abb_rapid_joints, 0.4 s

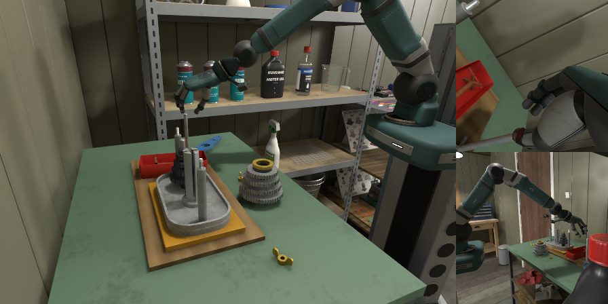R joints 7 31 96 -2 -26, 735 -89 971, 31 -30 -90, 94 23 24, 30, tips 15 25 124, 24 69 126, 6 70 125. Torso joints 566. Camera 716 764 1176, -11 -92 -38, -99 12 1
MoveAbsJ [7.4,30.9,96.3,-2.2,-25.7], vmax, fine, tool0;
g_MoveTo 29.9;
Set_thumb [15.3,24.5,124.4];
Set_index [23.9,69.1,125.6];
Set_middle [6.5,69.7,124.8];
Set_torso [565.5];

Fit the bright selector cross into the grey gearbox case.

MoveAbsJ [8.3,33.7,86.0,12.6,-37.7], vmax, fine, tool0;
g_MoveTo 29.6;
Set_thumb [15.5,25.0,124.5];
Set_index [23.8,69.0,125.6];
Set_middle [6.4,69.5,124.8];
